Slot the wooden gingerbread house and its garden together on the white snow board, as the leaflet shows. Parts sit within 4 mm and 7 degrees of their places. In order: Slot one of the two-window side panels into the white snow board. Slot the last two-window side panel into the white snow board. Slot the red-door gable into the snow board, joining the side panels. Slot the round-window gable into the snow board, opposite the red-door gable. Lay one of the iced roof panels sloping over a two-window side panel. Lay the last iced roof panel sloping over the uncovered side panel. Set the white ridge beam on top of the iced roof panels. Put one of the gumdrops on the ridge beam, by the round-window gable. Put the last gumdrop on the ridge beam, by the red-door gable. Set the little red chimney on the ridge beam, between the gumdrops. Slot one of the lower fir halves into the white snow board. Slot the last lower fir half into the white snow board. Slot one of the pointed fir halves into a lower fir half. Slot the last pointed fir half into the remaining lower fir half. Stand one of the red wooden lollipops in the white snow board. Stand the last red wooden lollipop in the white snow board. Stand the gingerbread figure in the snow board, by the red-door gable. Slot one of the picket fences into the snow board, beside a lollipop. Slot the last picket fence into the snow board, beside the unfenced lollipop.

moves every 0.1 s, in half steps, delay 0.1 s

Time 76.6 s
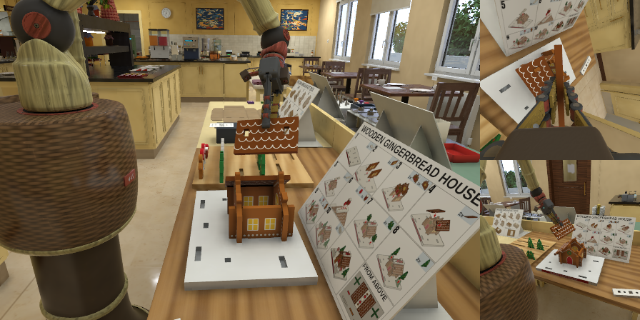C520 R517546438492570429474430433011e459415468

R483500395481468515500
R483510399483470514500
R484532411485474514500
R487552425488478511500
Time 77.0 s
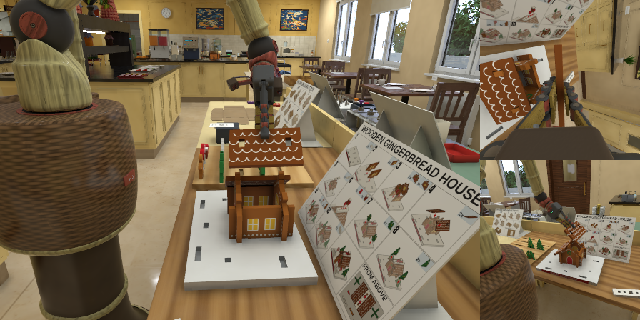C520 R514550416502561421496421439011e461416461

R490570447491484506500
R493576467495490503500
R495574485
R495566495498498500500
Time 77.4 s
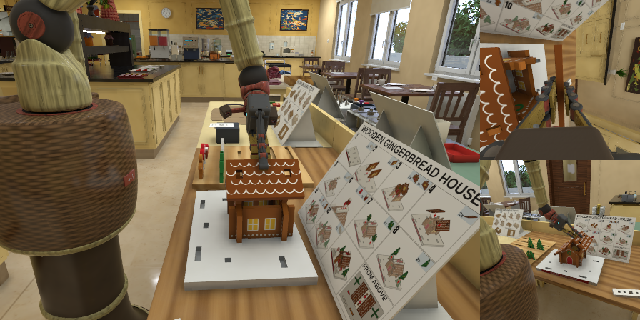C520 R513566408506557418504418443011e470428459

R494546501
R495522505
R497506505
Re526498504
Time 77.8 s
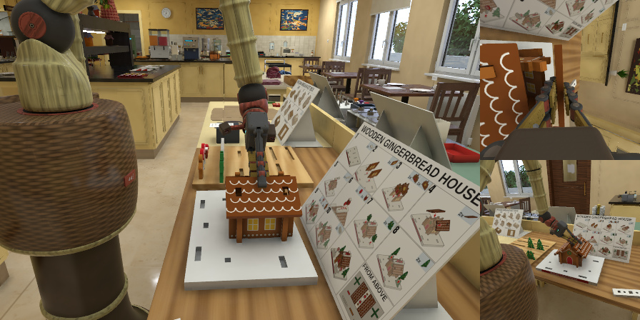C520 R512573409506557418504418444011e473434461

hold
Re524496505
Re524496505
Re524496505
hold
R498498498
Re525498503
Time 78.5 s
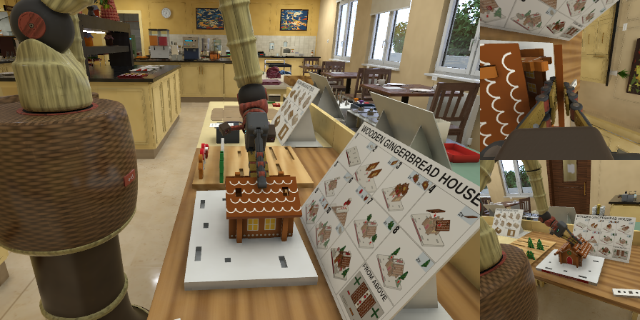C520 R512573409506557418504418443011e473435461

hold
Re523496503
Re523496503
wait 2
R498500500
R501504504
R499506504
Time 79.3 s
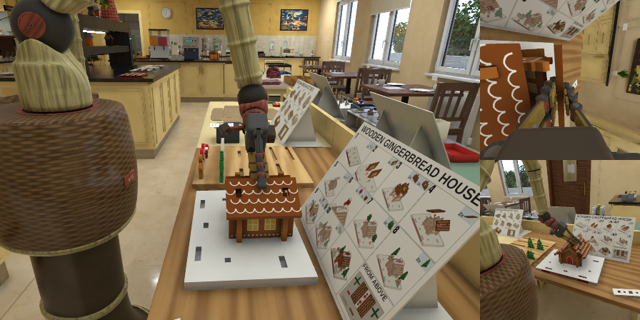C520 R513574410506557418504418443011e473435461

R499504504
R497504505500498500500
R497504503
R496502501
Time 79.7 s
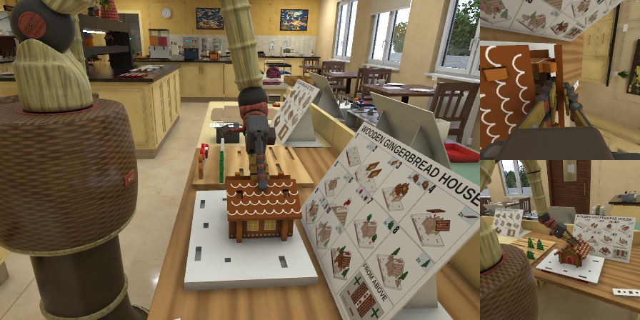C520 R513575411507557418505418444011e474437462

hold
hold
hold
R498500498504500499500
R496502501506500501500
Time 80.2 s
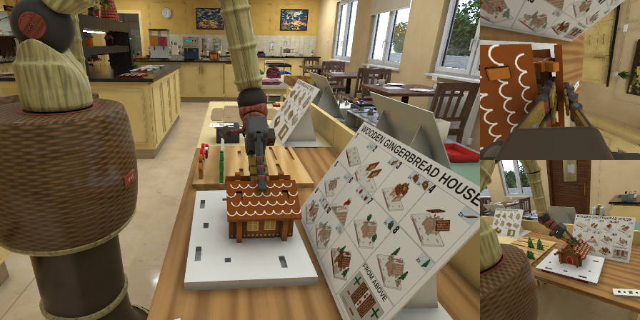C520 R513576411507557418505418443011e474437462

R497502503508500500500
R498502502508500500500
hold
hold
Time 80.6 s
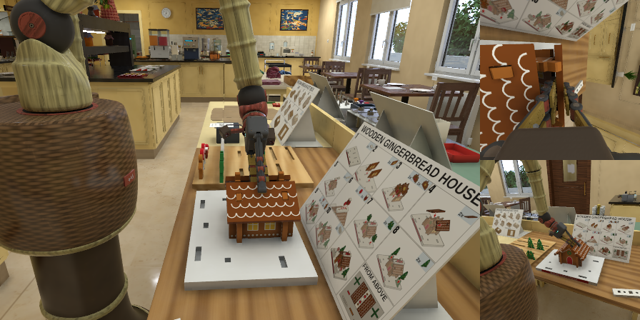C520 R513577412506561421505421439011e473435461

R497494497500500500516
R498490492
R498488492
R499490494
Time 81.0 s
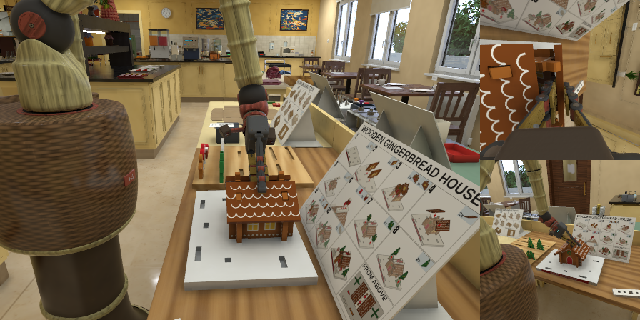C520 R513576411506562421505421439011e473434460

R497494497504500499500
R498498498508500500500
R498502498515500501500
R498504498521500501500
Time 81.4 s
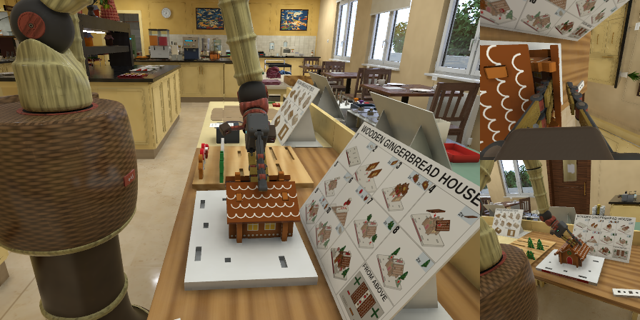C520 R513576411506565424505424435027e472432458

R496504499525500503500
R498504500525500503500
R498504500523500503500
R498504500521500501500
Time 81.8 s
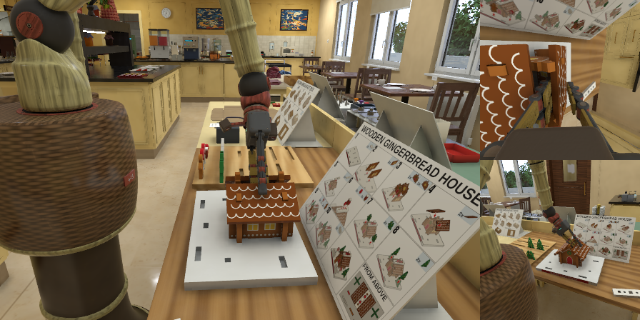C520 R513577411505577437506436423027e469426451

hold
R498498498504500499500
R498496500502500500500
R498496498
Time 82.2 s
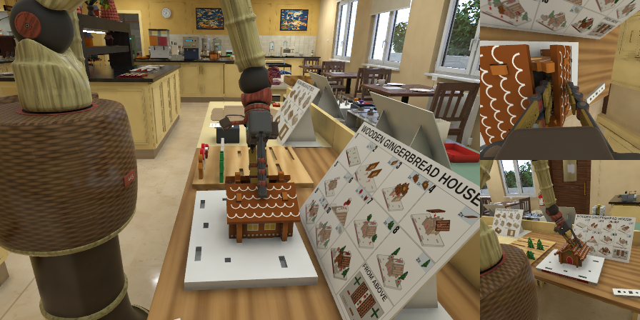C520 R513578411505582443507442419027e468425450

hold
hold
hold
R496478509
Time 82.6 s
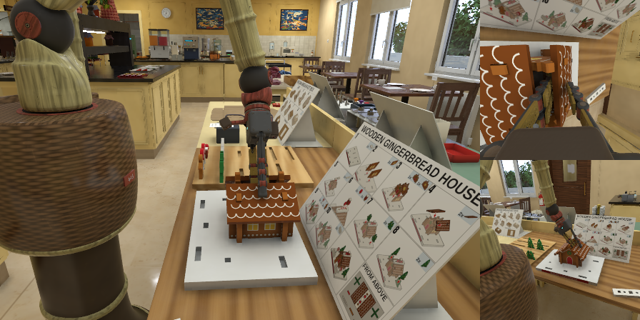C520 R513578411505582443507443418027e468425449

R495460522
R496448528
R493444524
R494426508502504500500
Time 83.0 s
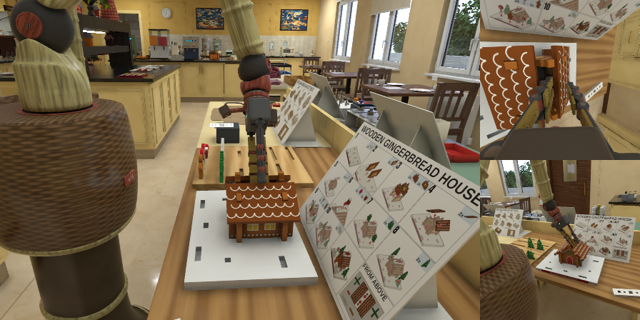C520 R512568417505582443507443418027e462417453

R490416484504510499528
R483444451509518496500
R473486424513528493500
R468514413515532493500
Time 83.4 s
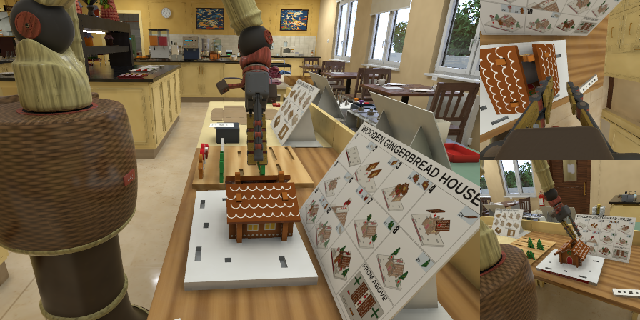C520 R509557408501585448494448415027e454408445

R468520415514534491500
R467520419512534491500
R467520419512532491500
R467520417514530491500
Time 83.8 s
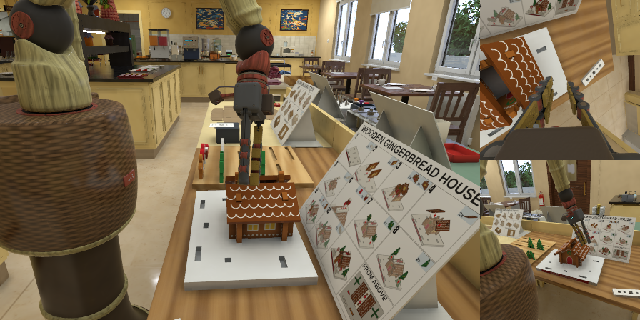C520 R502562390495591458469458414035e453409431

R467522417514532491500
R469522417514532491500
R469522417514532491500
R469520419512532491500
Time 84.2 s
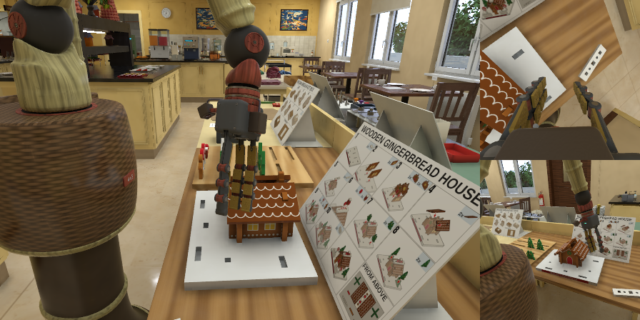C520 R496568371492595470446471421055e451412414

R468520421512532491500
R470520421514532491500
R469520419514532491500
R469522419512532491500
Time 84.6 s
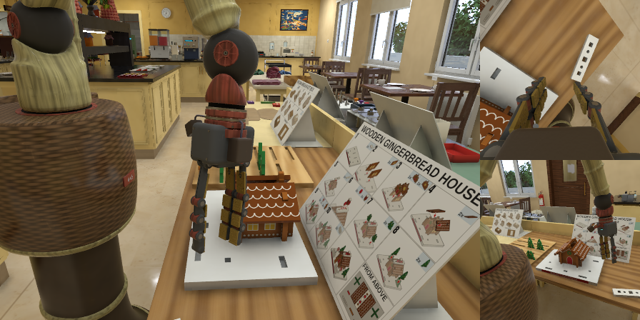C520 R489573353493598483427484434055e448417398

R470522421512532491500
R470522423512532491500
R473526424512530489500
R474544432510526492500
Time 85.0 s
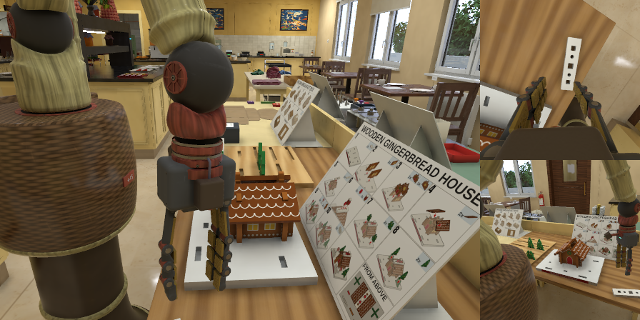C520 R483579335497600495412495453055e443424382

R477562446509522494500
R487570468505514495500
R493564487502506498500
R496538501
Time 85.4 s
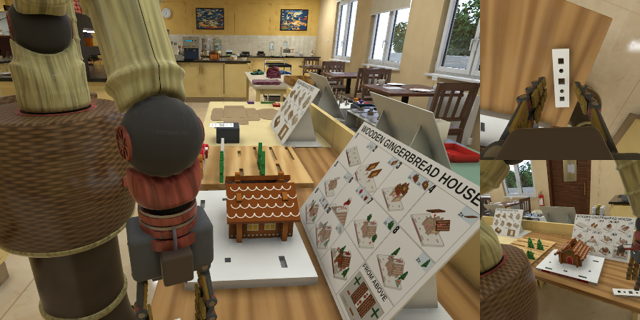C520 R480594326500600501407500463055e443438371

R499510504498500498500
hold
hold
hold
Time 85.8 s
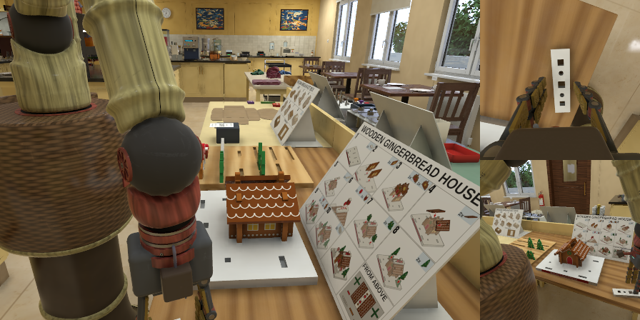C520 R480596326501600500407501463055e443438371

hold
hold
R499496504
hold
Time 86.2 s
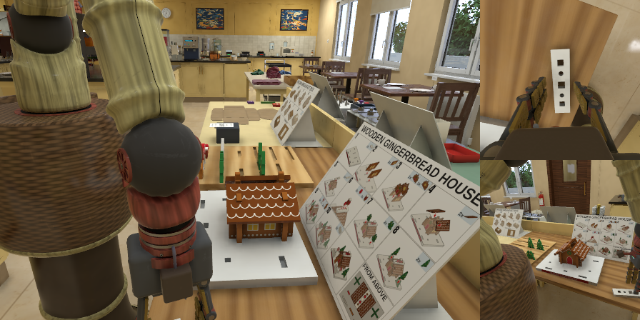C520 R480596326500600500407501463055e443439371

hold
hold
R493512506
R490528510
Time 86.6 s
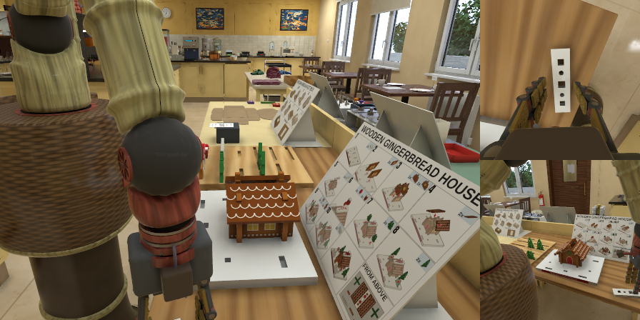C520 R480597326501600500407501463055e443439371

R492538508
R497536503
R497522503
hold
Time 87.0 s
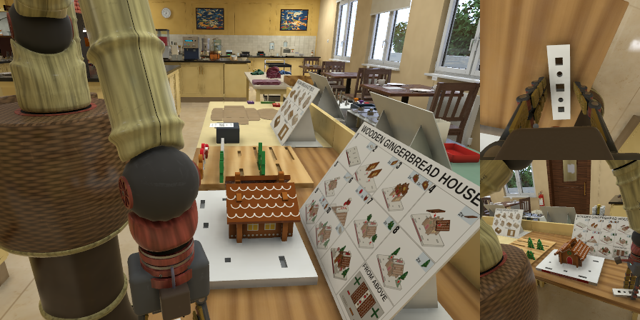C520 R479605327500600500407500463055e445445368

hold
R498496502500500500474
hold
hold
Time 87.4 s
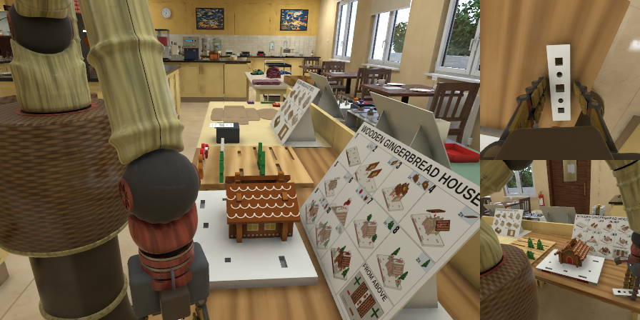C520 R479605327500600500407500463055e445445369

R498496502
hold
hold
hold
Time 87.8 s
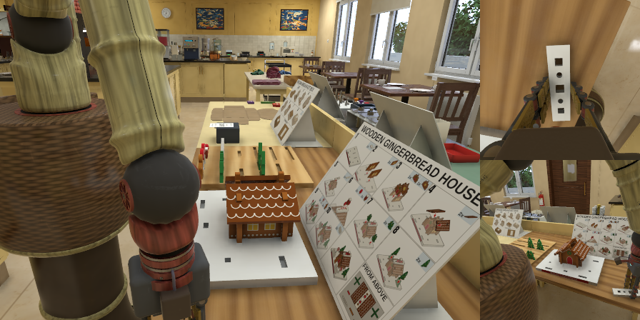C520 R479605327500600500407500463039e445445369

hold
hold
hold
hold
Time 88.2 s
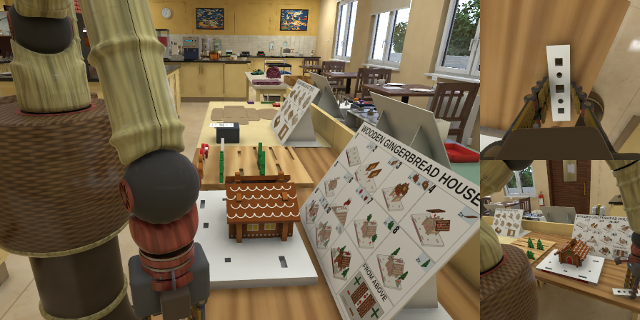C520 R479605327500600500407500463039e445445369

hold
hold
hold
R498494502
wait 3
R498464502
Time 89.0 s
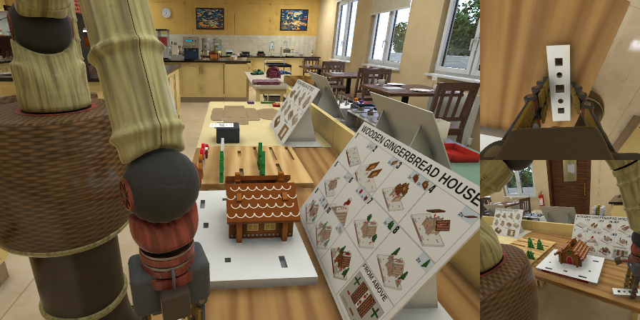C520 R479605327500600500407500463039e445445369

R499430506
R505408521498492498500
R510408543500484500500
R523422565500476502500
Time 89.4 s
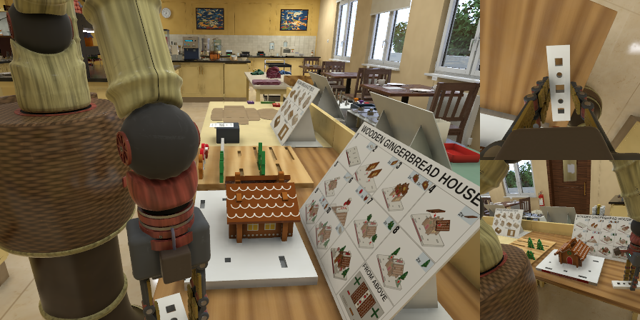C520 R480590330501600499409501459039e442435373

R530442579502468502500
R530456590502464500500
R531458591502464500500
R529458592502464500500
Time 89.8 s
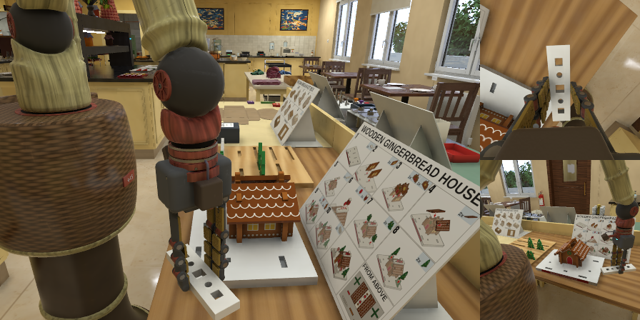C520 R487577350501600499423500436039e444420389

R529458592502464500500
R531460591502464500500
R531460591502464500500
R531460591502464500500
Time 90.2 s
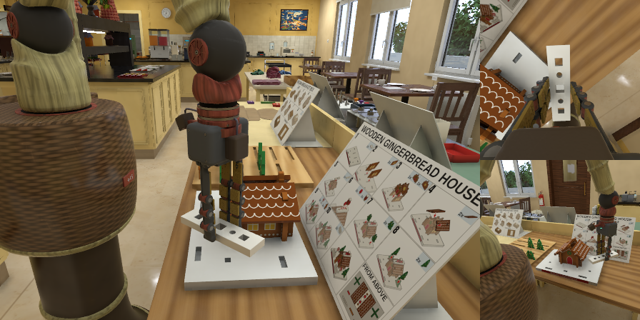C520 R494569370501600500443500418039e445412403

R531460591502464500500
R531460593502464500500
R531460591502464500500
R531460591502464500500
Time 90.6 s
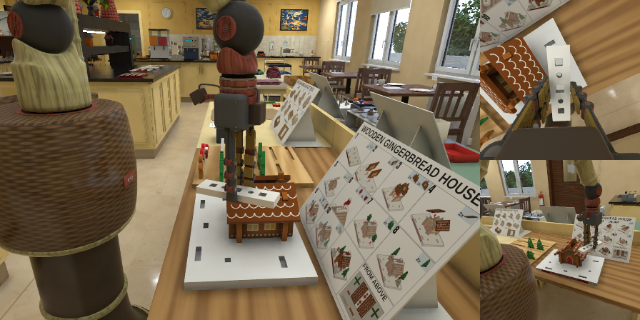C520 R501561389501600500468500405039e445406416

R531460591502464500500
R531460591502464500500
R530462589502466500500
R529482584502468500500
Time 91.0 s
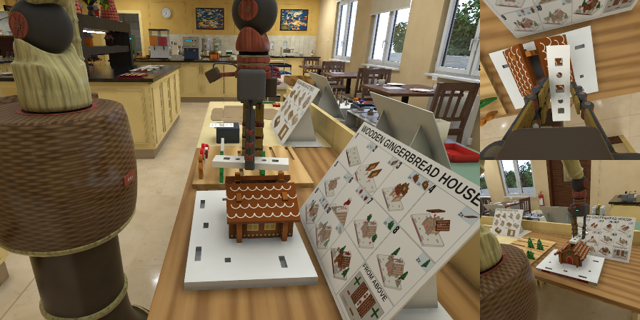C520 R508553409501600500494500400039e444402428

R526508572502472500500
R516536544502482500500
R505550515502492500500
R498542500
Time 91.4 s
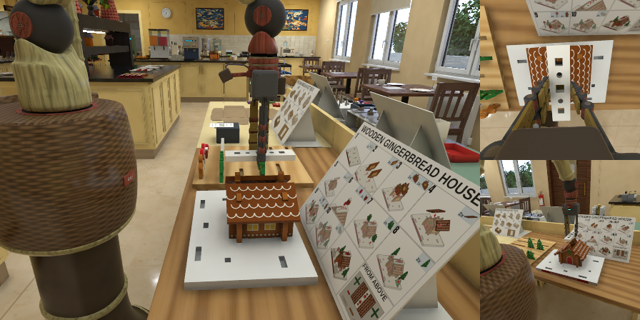C520 R512559420500600500508500400039e450406432

R497522497
R496506499
hold
hold
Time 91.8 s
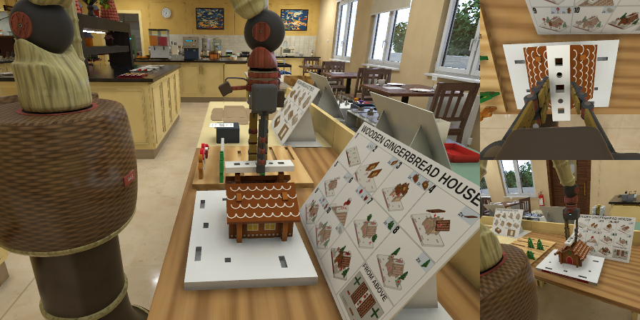C520 R512563420501600501508501400039e452407432

hold
hold
hold
R497498497
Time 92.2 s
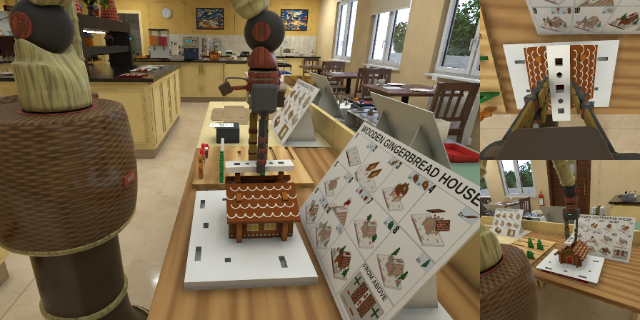C520 R512563420500600501508500400039e452408432

hold
hold
R500496498
hold
hold
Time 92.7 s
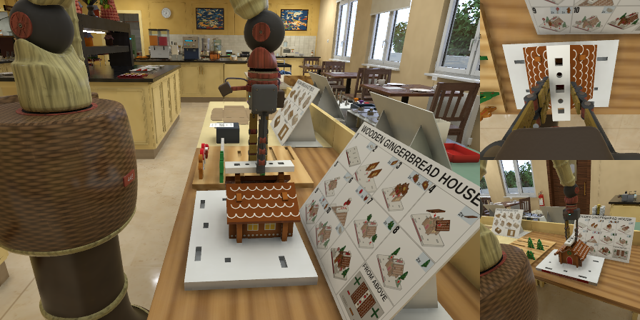C520 R512563419500600501508500400039e452408431

R500500498
R502504498
R500506498
R498506498
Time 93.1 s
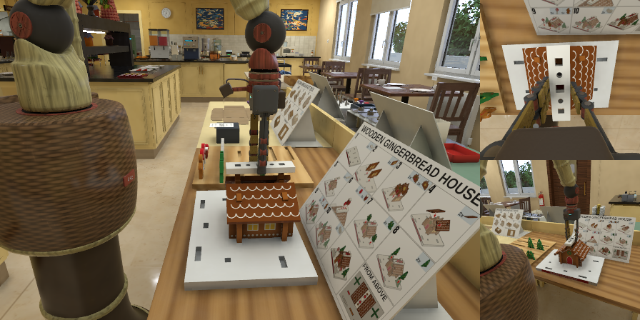C520 R513564419500600501508500400039e453409431

R498506498
R498506498
hold
hold
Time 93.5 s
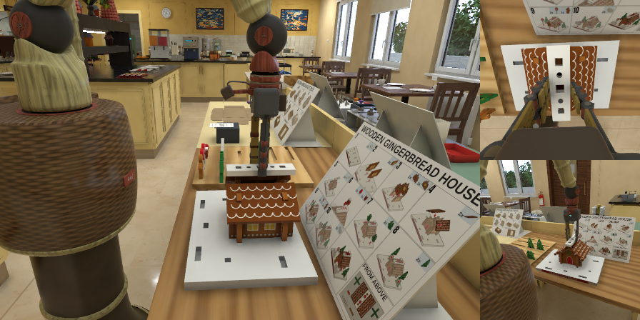C520 R513565419500600500508500400039e454409431

R496500499
R496494499
hold
R496496501
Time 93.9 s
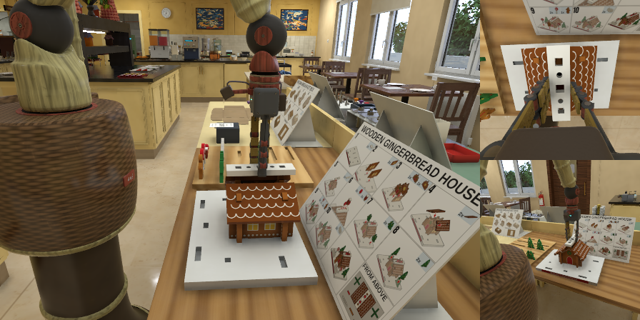C520 R513564419500600500508500400039e453409431

R496502501
R498506500
R498506498
R496506499500500500500
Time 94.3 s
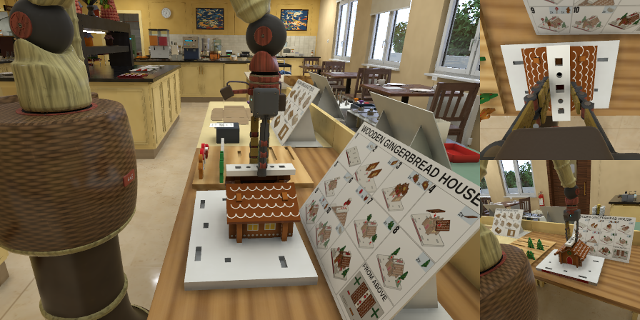C520 R513565419500600500508500400039e454409431

hold
hold
R496496499
R496486499
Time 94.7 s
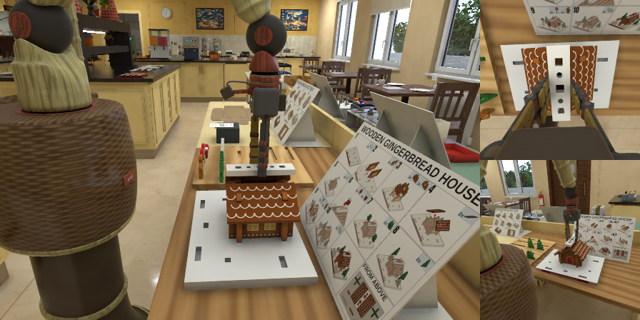C520 R513565419500600500508500400039e453409431

R498480500
R498482500
hold
R498498498
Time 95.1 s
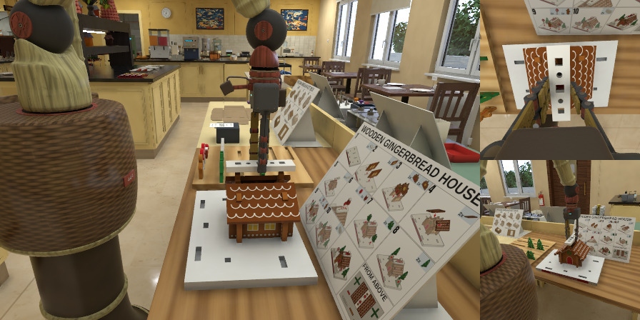C520 R512562419500600500508500400039e452408432

hold
hold
hold
hold
hold
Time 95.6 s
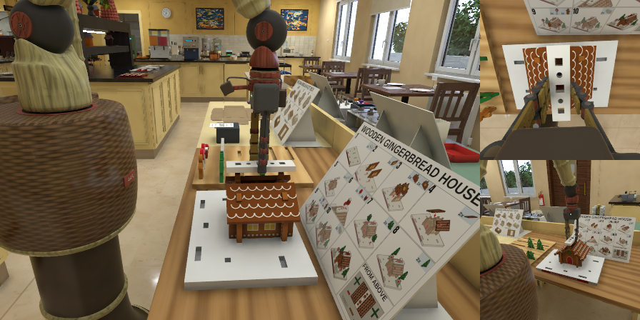C520 R513562419500600500508500400039e452408431

R498502500
R498506500
R496508499
R496506499
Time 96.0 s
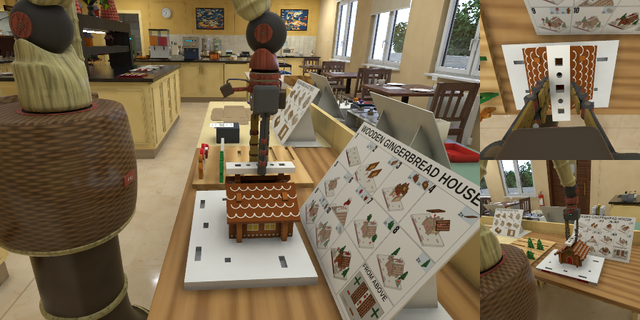C520 R512564419500600500508500400039e453409431

R498506498
R498506498
hold
hold
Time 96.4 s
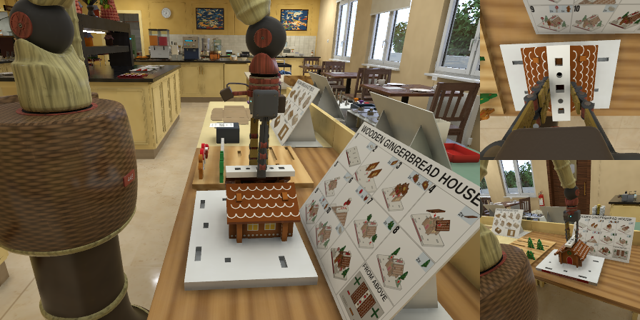C520 R512566419500600500508500400039e454410431

R498496500
hold
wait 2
R498502498
R498508498
